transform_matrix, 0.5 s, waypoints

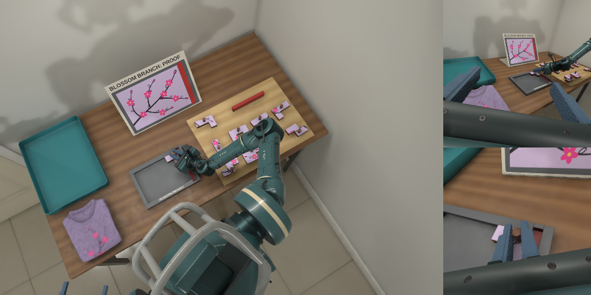R 507 -181 37, 83 22 -51, 26 -96 1, 13. L 261 327 287, 67 -74 -8, -74 -66 -11, 110. Base. Camera 37 -42 1349, 25 -23 -94, -67 -74 0
right matrix: 0.494 0.262 0.829 0.507 0.146 -0.965 0.218 -0.181 0.857 0.013 -0.514 0.037; gripper: 0.013
left matrix: -0.027 -0.741 0.671 0.261 -0.135 -0.663 -0.737 0.327 0.991 -0.110 -0.082 0.287; gripper: 0.110
base: 0.000 0.000 0.000

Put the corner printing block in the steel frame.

right matrix: 0.493 0.262 0.829 0.507 0.146 -0.965 0.218 -0.181 0.858 0.013 -0.514 0.036; gripper: 0.028
left matrix: -0.026 -0.741 0.671 0.261 -0.135 -0.663 -0.737 0.327 0.991 -0.110 -0.082 0.287
